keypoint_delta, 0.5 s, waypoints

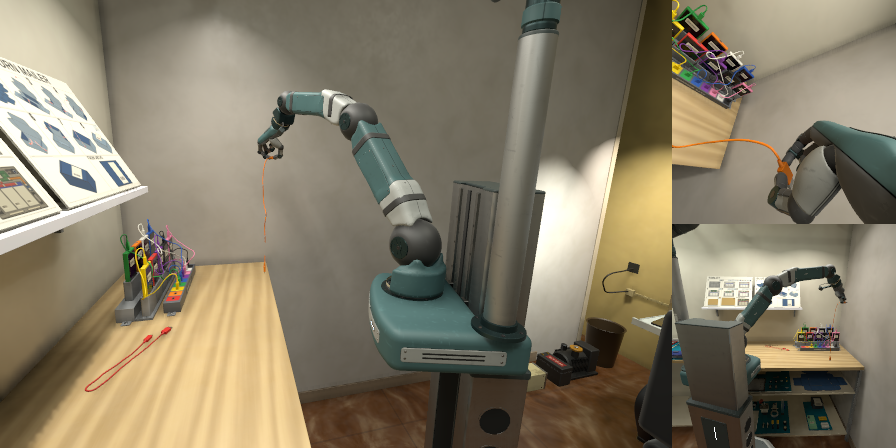R -237 22 1265, 16 88 44, -94 0 34, 5, tips 17 33 106, 18 60 107, 6 45 63. Base. Camera 501, 1 20 98, 100 -3 0

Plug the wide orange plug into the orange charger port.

R501500501496499502505499499t501507496i501493497m500499500 B501500552
